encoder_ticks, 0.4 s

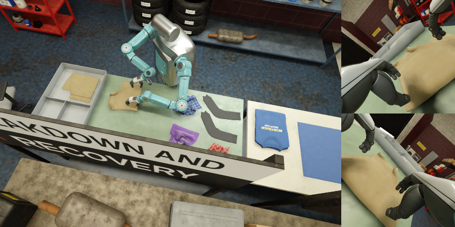R joints 83 -4 -104 105 42 -115 135, 398 28 77, 13 -6 -99, 88 -45 14, 56, tips 15 11 124, 21 82 125, 4 83 126. L joints 45 51 -49 113 50 -53 15, 509 181 78, 12 -9 -99, -80 58 -15, 56, tips 15 -12 125, 21 -82 125, 4 -83 125. Torso joints 306. Base. Camera 733 1058 1585, -27 -38 -89, -86 51 5
2992,2002,865,3246,2525,736,3582,56,15,11,124,21,82,125,4,83,126,2559,2630,1488,3329,2616,1448,2218,56,15,-12,125,21,-82,125,4,-83,125,306,0,0,2048

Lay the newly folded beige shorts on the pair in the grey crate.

2985,1949,810,3201,2587,739,3695,57,15,11,124,21,82,125,4,82,126,2510,2656,1482,3335,2596,1492,2216,56,15,-12,125,21,-82,125,4,-83,125,306,0,0,2048
